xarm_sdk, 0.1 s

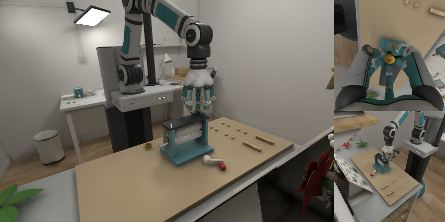R 549 82 163, 0 0 -100, 77 -64 0, 32, tips 0 -24 146, 23 -7 147, 14 19 147, -14 20 146, -22 -7 147. Base. Camera 1000 -302 373, -82 46 -34, 50 86 -6
arm.set_servo_cartesian([549.3, 82.1, 162.6, -179.9, 0.0, 50.0])
arm.set_gripper_position(170)
arm.move_thumb(0.0, -23.7, 146.4)
arm.move_index(22.5, -7.4, 146.6)
arm.move_middle(13.9, 19.1, 146.7)
arm.move_ring(-14.1, 19.7, 146.4)
arm.move_little(-22.4, -7.5, 146.7)
base.move(0.0, 0.0, 0.0)

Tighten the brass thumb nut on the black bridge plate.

arm.set_servo_cartesian([549.6, 82.1, 162.7, -179.9, 0.0, 76.0])
arm.move_thumb(0.0, -23.6, 146.5)
arm.move_index(22.4, -7.2, 146.7)
arm.move_middle(13.7, 18.7, 146.3)
arm.move_ring(-13.4, 19.4, 146.4)
arm.move_little(-22.1, -7.2, 146.3)
base.move(0.0, -0.1, 0.0)
